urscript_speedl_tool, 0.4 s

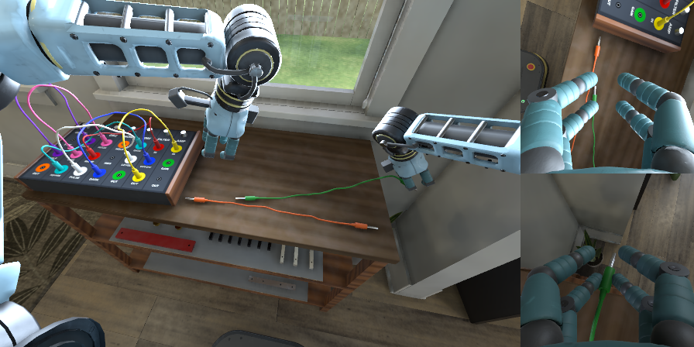R 418 445 378, 61 79 5, 8 0 -100, 23, tips 19 -20 131, 19 19 131, -19 12 133, -19 -13 134. L -94 292 340, -37 90 22, -10 -28 96, 20, tips 18 18 131, 19 -18 131, -19 -18 131, -19 18 131. Base. Camera 538, 0 75 67, 100 0 0

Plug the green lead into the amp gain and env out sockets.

speedl(in_tool([0.001, 0.000, 0.001, 0.00, 0.00, 0.00]), a=5) # right
rq_move(202) # right
set_thumb([0.000, 0.000, 0.000]) # right
set_index([0.000, 0.000, 0.000]) # right
set_middle([0.000, 0.000, 0.000]) # right
set_ring([0.000, 0.000, 0.000]) # right
speedl(in_tool([-0.242, -0.032, 0.143, -0.16, 0.81, 0.86]), a=5) # left
rq_move(209) # left
set_thumb([0.000, 0.000, 0.000]) # left
set_index([0.000, 0.000, 0.000]) # left
set_middle([0.000, 0.000, 0.000]) # left
set_ring([0.000, 0.000, 0.000]) # left
set_base([0.000, 0.000, 0.000])
